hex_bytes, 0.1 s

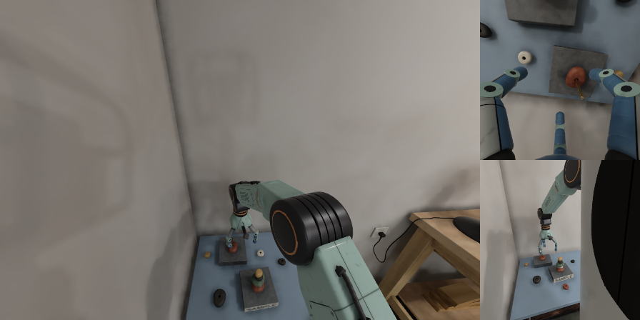R 3 626 493, 0 100 1, -96 0 29, 107, tips 0 -64 147, 51 29 147, -53 31 147. Base. Camera 1535, 0 44 90, 100 0 0

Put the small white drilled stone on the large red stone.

7D56FB88F7FD7FF7CA5D28008218007D97E97FF8237EC7FF800800800
